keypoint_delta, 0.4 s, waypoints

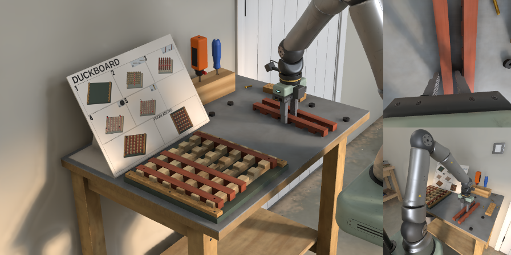R 273 878 1738, 0 100 0, 72 0 70, 36. Base. Camera 897, -2 46 89, 100 4 0

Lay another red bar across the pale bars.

R500502500526500525474500475 B500499500
